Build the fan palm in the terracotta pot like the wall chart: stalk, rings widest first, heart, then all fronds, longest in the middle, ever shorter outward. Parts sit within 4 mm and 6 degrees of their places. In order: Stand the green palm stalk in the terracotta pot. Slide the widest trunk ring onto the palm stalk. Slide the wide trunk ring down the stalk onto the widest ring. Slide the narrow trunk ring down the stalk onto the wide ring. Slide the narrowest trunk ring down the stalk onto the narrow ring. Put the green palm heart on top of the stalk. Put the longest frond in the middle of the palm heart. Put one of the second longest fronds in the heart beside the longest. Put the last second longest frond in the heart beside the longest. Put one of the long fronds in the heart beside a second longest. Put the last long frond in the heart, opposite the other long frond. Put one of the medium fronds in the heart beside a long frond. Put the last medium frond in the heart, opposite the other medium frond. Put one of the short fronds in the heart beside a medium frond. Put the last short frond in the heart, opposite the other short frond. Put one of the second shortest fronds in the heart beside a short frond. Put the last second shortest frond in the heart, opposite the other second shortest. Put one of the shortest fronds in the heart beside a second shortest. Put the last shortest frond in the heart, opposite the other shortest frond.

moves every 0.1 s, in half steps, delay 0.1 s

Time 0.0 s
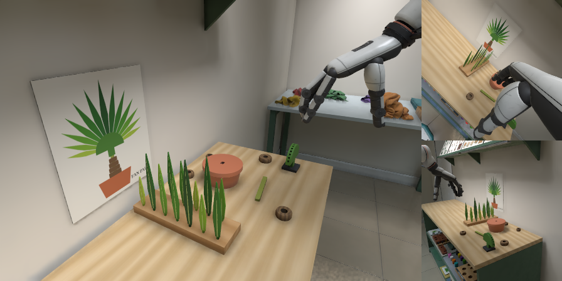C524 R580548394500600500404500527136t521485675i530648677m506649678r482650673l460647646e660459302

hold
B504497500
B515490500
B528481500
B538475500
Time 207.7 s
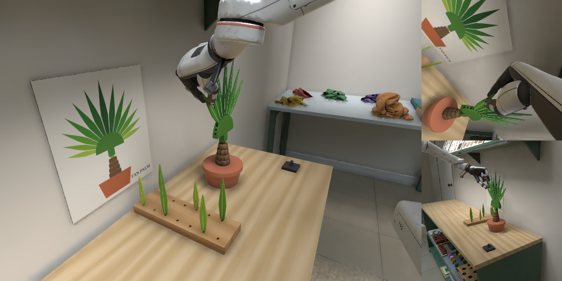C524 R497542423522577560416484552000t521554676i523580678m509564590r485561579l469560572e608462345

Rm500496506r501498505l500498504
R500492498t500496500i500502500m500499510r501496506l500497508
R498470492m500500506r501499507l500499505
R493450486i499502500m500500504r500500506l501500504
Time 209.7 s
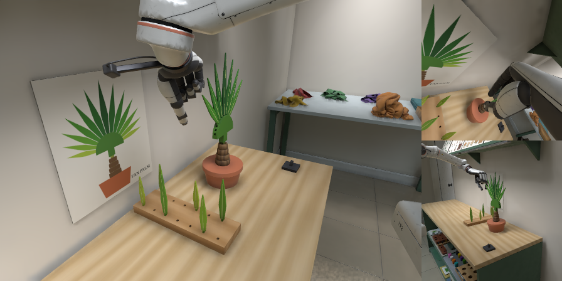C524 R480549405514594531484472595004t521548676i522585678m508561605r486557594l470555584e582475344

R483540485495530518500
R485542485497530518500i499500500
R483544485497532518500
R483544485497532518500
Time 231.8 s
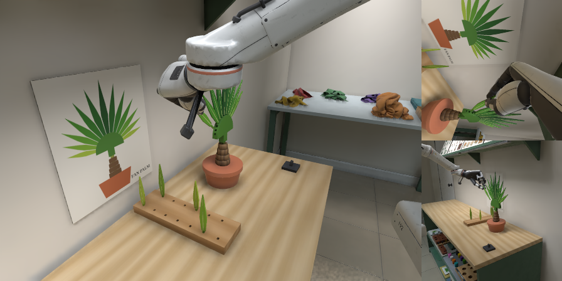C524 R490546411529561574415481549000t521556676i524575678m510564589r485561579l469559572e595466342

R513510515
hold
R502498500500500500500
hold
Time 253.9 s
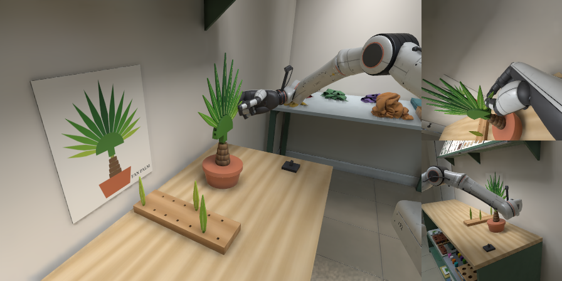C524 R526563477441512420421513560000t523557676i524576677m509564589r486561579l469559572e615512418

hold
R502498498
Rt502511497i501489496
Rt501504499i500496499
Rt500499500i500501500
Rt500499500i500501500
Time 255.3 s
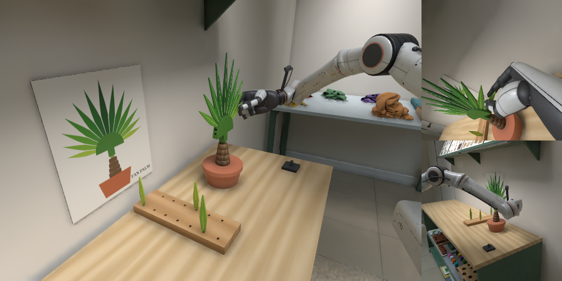C524 R526563477441512420421513560000t522551676i523582678m509563593r486559583l469558576e615513418

R522464531m500500508r500497505l501499505
R528458536500500498500l501498504
R526460532500502494500r500500503l500500502
R519466521497504482500r500501502l500500502
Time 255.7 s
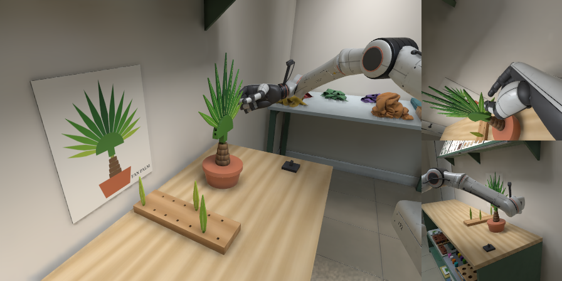C524 R530558483441512420421514560003t522548676i522585678m509562604r486555590l470555583e617516419

R514478507494506470500m500500501r500501502
R512482499494508464500r500501502
R514484497496508462500
R512482493496508462500
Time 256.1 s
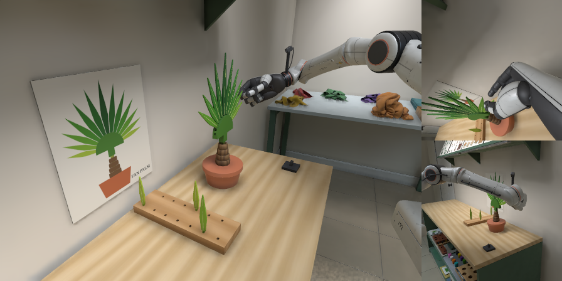C524 R533553486441520422429531563003t522548676i522585678m509562605r486556593l469555585e618509417

R511484491496508462500
R509486487496510462500
R509488483498510462500
R505490478498510462500
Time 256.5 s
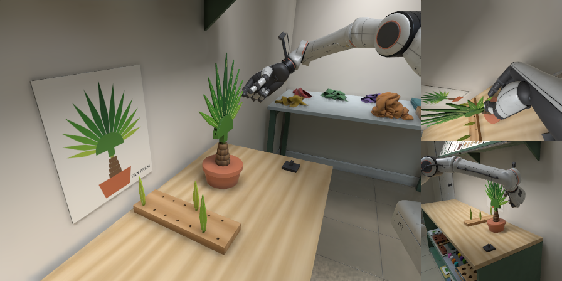C524 R536551485442534425446552566003t522548676i522585678m509562605r486557593l469555585e618499411

R502490476498510462500
R500494470498510462500
R498496464500510462500
R493498458500510464500
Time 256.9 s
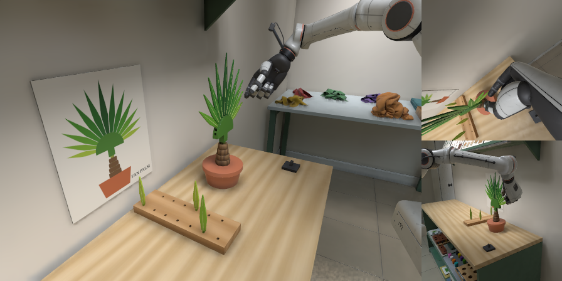C524 R537550481447547430469566568003t522548676i522585678m509562605r486557593l469555585e615490404

R489498455500512462500
R485502449502512462500
R482502441502510462500
R478504433504510462500
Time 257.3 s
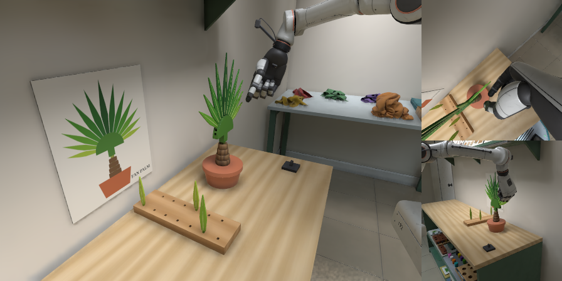C524 R536552472455561435495571570003t522548676i522585678m509562605r486557593l469555585e611481394

R474504432506512464500
R467504424506512464500
R463508418508512463500
R456512413510510463500
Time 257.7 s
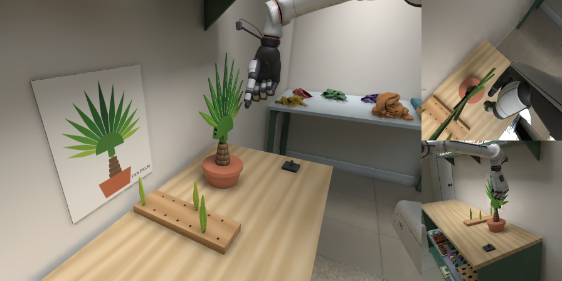C524 R532553460465573441519567572004t522548676i522585678m509562605r486557593l469555585e606475383

R452514405512510465500
R448518399516510465500
R445524395518510467500
R443530395518510473500
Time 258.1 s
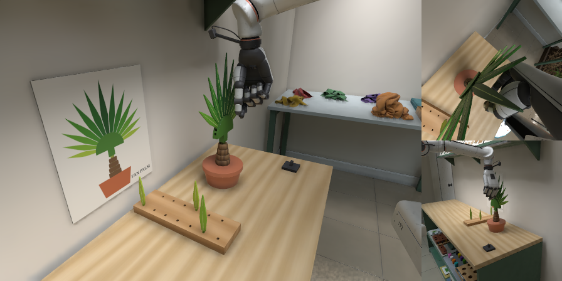C524 R523557439482587453544549575004t522548676i522585678m509562605r486557593l469555585e599472372

R443534393518508475500
R445536395521506479500
R447538397521506481500
R449540397523504485500
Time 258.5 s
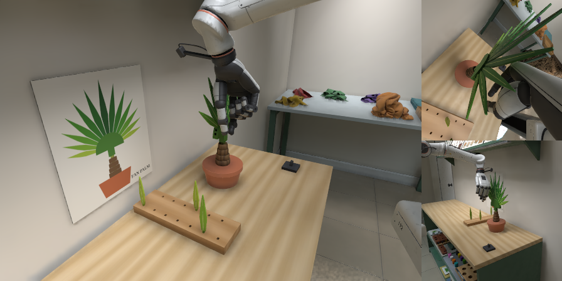C524 R512565418496595470557527577004t522548676i522585678m509562605r486557593l469555585e589474362

R452542399523504487500
R455542397523504489500
R458544398525502490500
R460544402526500494500
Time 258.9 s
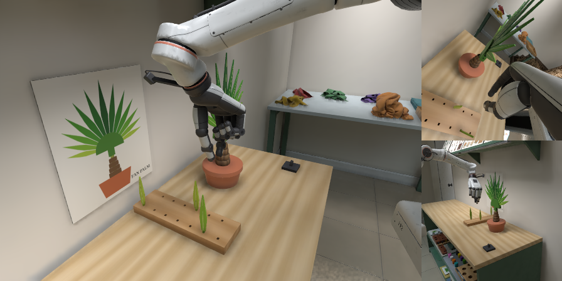C524 R502574397505599488562506578004t522548676i522585678m509562605r486557593l469555585e578479352

R466542410524500497500
R478532431518500497500
R487520455512500499500
R495508480
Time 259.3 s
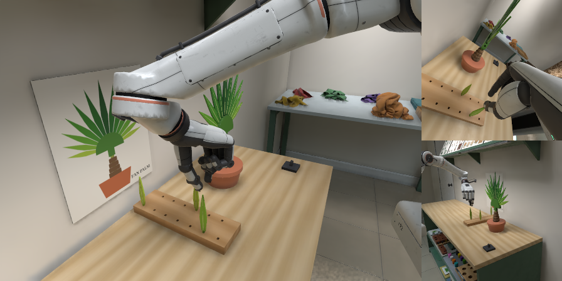C524 R495583379509599508562488577004t522548676i522585678m509562605r486557593l469555585e569487341

R500502494
hold
hold
R502498502500500500500
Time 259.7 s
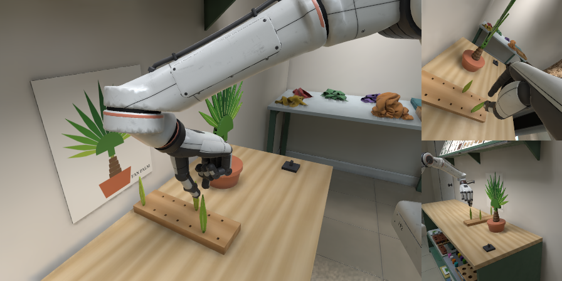C524 R494584376509599510562487577004t522548676i522585678m509562605r486557593l469555585e567488339

hold
R506504500500498502500
R510514499502496504500
R510530499502496502500
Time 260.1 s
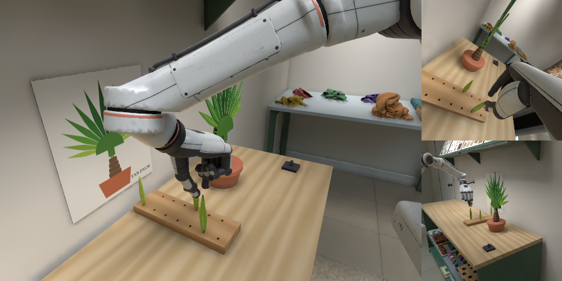C524 R494584376509599510562487577004t522548676i522585678m509562605r486557593l469555585e568488339

R506548502
R504552502t499503500i500496500
R504538502
R504520500t500503500i500496500
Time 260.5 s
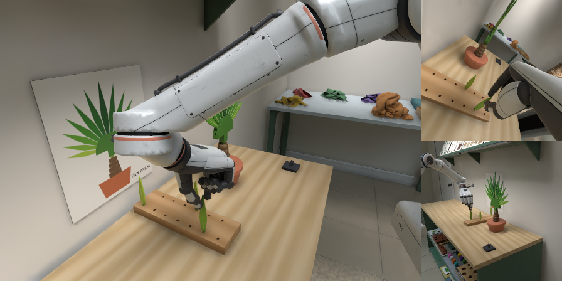C524 R495594376508599511561486578003t521549676i522584678m509562605r486557593l469555585e566490339

Rt500503500i500496500
Rt500503500i500496500
Rt500503500i500496500
R502498502t500503500i500495500
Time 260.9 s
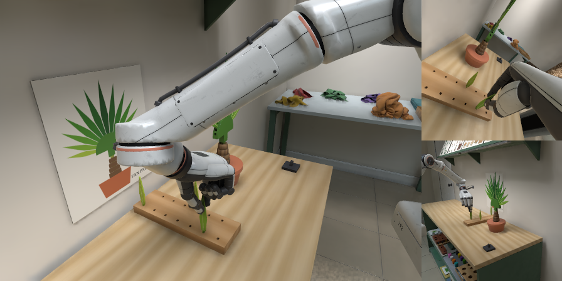C524 R495597376508599511561486578000t521553676i523579678m509562605r486557593l469555585e566490339

Rt500503500
Rt501503499i501496498l501500499
Rt501509497i502490496m500500496r500501497l501501497
Rt502515494i503485493m500499495r500500496l501501496
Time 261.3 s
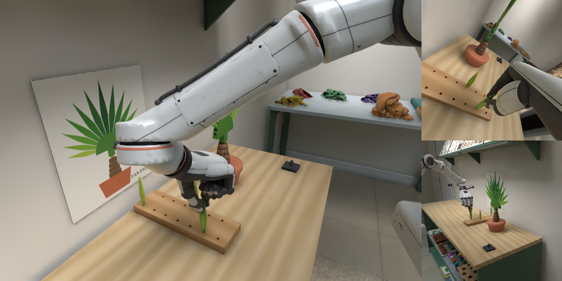C524 R495597376508599511561487578000t521554677i523576679m509562605r486557593l470555585e566490339

Rt502516495i503484494r500500496l501501496
Rm500500495r500500496l501501496
Rm500500495r500500496
Ri502484494r500501496l500501497
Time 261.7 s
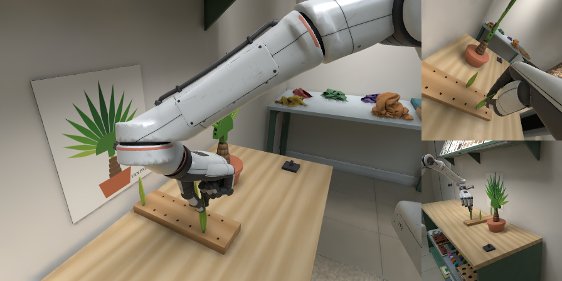C524 R495597376508599511561487578000t522556676i524575678m509561601r486557589l470556580e566490339

Rm500500496r500501496l500500497
Rm500500496r500501496l500501497
hold
Rm500501496r499501497l500501497
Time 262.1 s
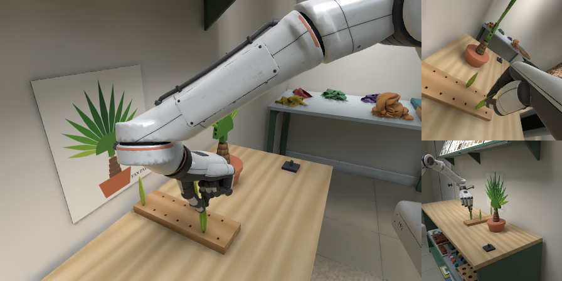C524 R495597376508599511561487578000t522556676i524575678m509562594r486558583l470558576e566490339

R502500504
hold
Rm500502498r500502499l500501499
hold
